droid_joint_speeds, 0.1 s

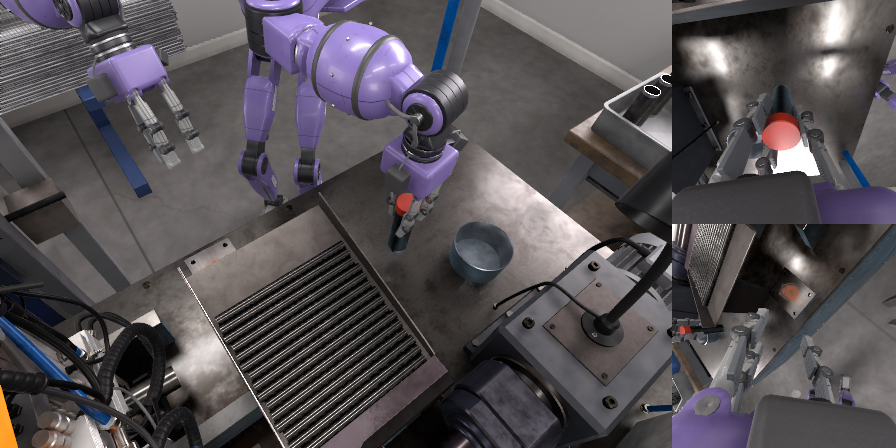R joints 119 68 -69 104 -87 65 -93, 657 -16 236, 36 42 -84, -26 -82 -52, 56. L joints 129 15 103 71 84 95 85, 666 407 163, 0 0 -100, -60 -80 1, 32. Torso joints 392. Camera 1138 335 775, -57 -6 -82, -15 99 3

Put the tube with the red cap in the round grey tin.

[0.00, 0.00, 0.00, 0.00, 0.00, 0.00, -0.01, 0.56, -0.02, 0.53, -0.10, -0.41, -0.04, 0.08, 0.15, 1.00, 0.000]
